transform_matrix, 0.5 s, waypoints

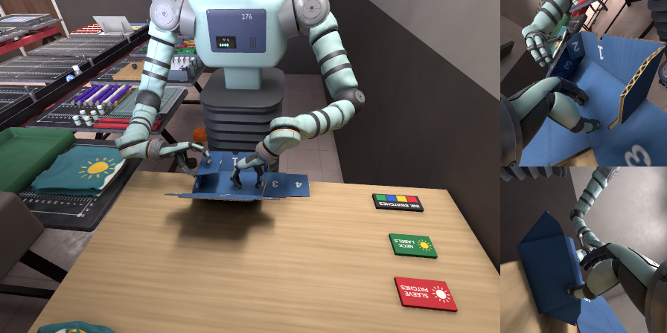R 455 -60 74, 33 71 -62, -38 70 60, 43, tips 13 11 104, 17 67 105, 4 67 105. L 451 72 15, 14 -1 -99, -2 100 -2, 39, tips 12 -11 104, 18 -64 105, 3 -63 105. Base. Camera 1010 164 562, -76 -11 -64, -12 99 -3
right matrix: -0.865 -0.382 0.326 0.455 -0.043 0.703 0.710 -0.060 -0.500 0.600 -0.624 0.074; gripper: 0.043; thumb: 0.013 0.011 0.104; index: 0.017 0.067 0.105; middle: 0.004 0.067 0.105
left matrix: -0.990 -0.018 0.142 0.451 -0.020 1.000 -0.012 0.072 -0.141 -0.015 -0.990 0.015; gripper: 0.039; thumb: 0.012 -0.011 0.104; index: 0.018 -0.064 0.105; middle: 0.003 -0.063 0.105
base: 0.000 0.000 0.000

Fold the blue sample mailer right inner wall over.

right matrix: -0.917 -0.234 0.324 0.458 -0.052 0.875 0.482 -0.075 -0.396 0.425 -0.814 0.102; gripper: 0.041; thumb: 0.015 0.013 0.105; index: 0.017 0.066 0.105
left matrix: -0.990 -0.020 0.141 0.451 -0.020 1.000 0.001 0.071 -0.141 -0.002 -0.990 0.008; gripper: 0.042; thumb: 0.014 -0.015 0.105; index: 0.018 -0.075 0.107
